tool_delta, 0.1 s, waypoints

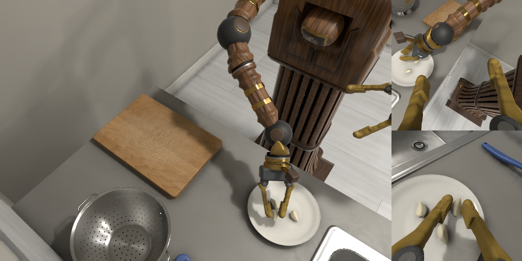R 193 830 344, -4 66 -75, -100 0 4, 16. L 373 609 505, -75 62 25, -2 -39 92, 100. Camera 1796, -2 80 60, 100 2 0

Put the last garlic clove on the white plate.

R481494520502500499496 L501500500502501500500
